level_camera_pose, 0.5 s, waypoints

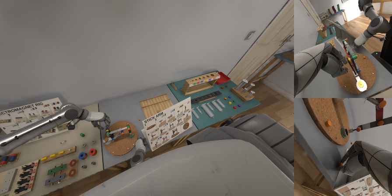R -12 837 190, 49 83 27, -48 0 88, 3, tips 16 36 134, 17 63 136, 7 48 73, -11 44 65. L -286 643 249, 8 98 -20, -94 0 -35, 11, tips 16 -37 134, 25 -64 136, 7 -64 135, -11 -65 131. Base. Head -24 52. Camera 856, 0 79 61, 100 0 0
R497709297549583527452500588003t500500500i500500500m500500500r500500500 L428661312508598480406500465011t500500500i500500500m500500500r500500500 B500500500 E500500

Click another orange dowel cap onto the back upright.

R493709295549583528451500587000t501506498i501495499 L429661312508598480406500465011
